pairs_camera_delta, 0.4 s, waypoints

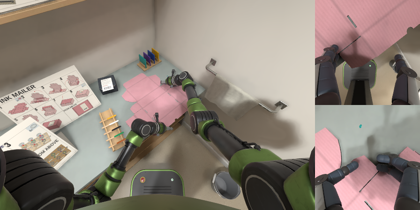R 93 -168 1037, -6 -1 100, 100 6 6, 37, tips 0 -28 130, 12 27 131, -12 26 130. L 13 150 822, 8 21 97, 100 -2 -8, 126, tips 0 75 145, 12 -74 147, -12 -76 146. Base. Head 0 58. Camera 800, 0 -53 -85

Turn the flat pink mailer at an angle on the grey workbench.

R: position x=+29 y=+23 z=-10 rotation rx=-0.3 ry=-0.1 rz=+0.1 grip=+1 thumb thumb_x=+0 thumb_y=+0 thumb_z=-1 index index_x=+0 index_y=+0 index_z=+0 middle middle_x=+0 middle_y=+1 middle_z=+1 | L: position x=-11 y=-1 z=+3 rotation rx=+0.1 ry=+0.4 rz=+0.0 middle middle_x=+0 middle_y=+3 middle_z=+1 | base forward=+0 left=+0 turn_left=+0.0
